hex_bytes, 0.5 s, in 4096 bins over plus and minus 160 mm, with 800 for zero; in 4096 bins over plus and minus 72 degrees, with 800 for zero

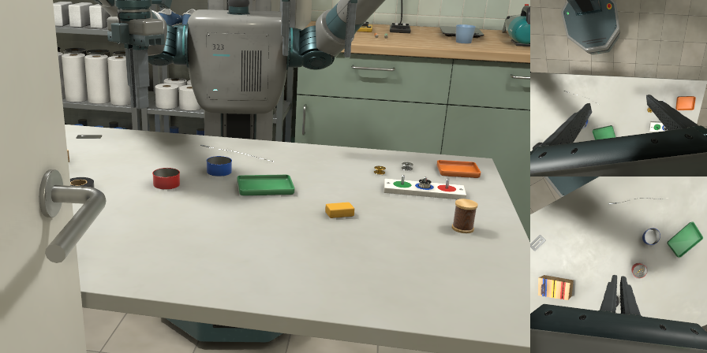R -248 336 1257, 2 100 -5, 71 -5 -70, 8. L 122 254 1429, 0 100 0, 100 0 1, 128. Camera 491, 1 37 93, 100 -2 0

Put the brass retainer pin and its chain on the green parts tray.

855AE4AFD7C97E0B30EDD80280A801800800800000
